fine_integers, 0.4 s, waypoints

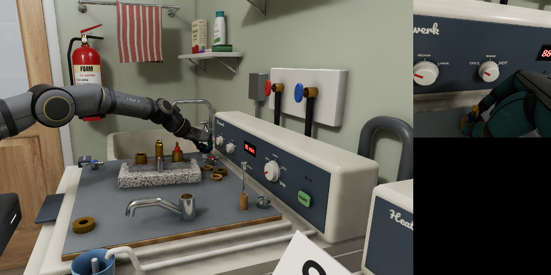R 715 293 46, 34 46 -82, 81 -58 0, 6, tips 13 26 105, 13 52 106, 5 37 62. Base. Camera 414 -615 335, 31 92 -25, 95 -32 0
71471,29297,4561,-24569,-12593,-7751,617,1296,2557,10517,1304,5200,10625,534,3669,6235,0,0,0

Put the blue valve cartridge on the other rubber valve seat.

71420,29285,5251,-24573,-12591,-7738,0,1288,3276,10265,1412,4107,10287,537,3683,5777,6,-10,0
